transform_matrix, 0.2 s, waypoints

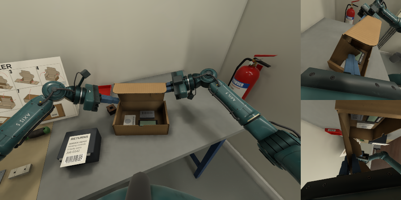R 560 -67 1023, 14 94 -32, -94 2 -34, 8. L 526 112 1001, 27 -84 -47, -95 -30 0, 0. Base. Head -4 41. Camera 113 -6 1354, 75 -5 -66, -7 -100 0
right matrix: 0.316 -0.939 0.138 0.560 -0.350 0.020 0.937 -0.067 -0.882 -0.344 -0.322 1.023; gripper: 0.008
left matrix: 0.141 -0.954 0.266 0.526 -0.451 -0.301 -0.840 0.112 0.882 -0.002 -0.472 1.001; gripper: 0.000
base: 0.000 0.000 0.000
head: -0.069 0.715

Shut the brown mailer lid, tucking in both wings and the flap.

right matrix: 0.531 -0.820 0.212 0.537 -0.355 0.012 0.935 -0.066 -0.769 -0.572 -0.285 1.012; gripper: 0.000
left matrix: 0.136 -0.968 0.211 0.511 -0.524 -0.251 -0.814 0.112 0.841 0.000 -0.542 0.979
